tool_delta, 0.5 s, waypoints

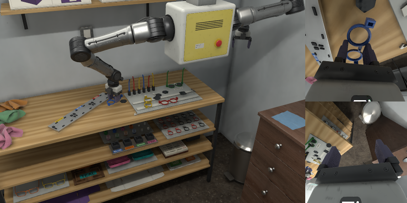R 608 653 1862, 0 100 0, 98 0 -18, 94. L -239 893 1539, -4 100 6, 84 6 -54, 41. Base. Camera 959, 0 51 86, 100 0 0

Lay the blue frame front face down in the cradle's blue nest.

R500500500 L385393506502502498495 B500500500
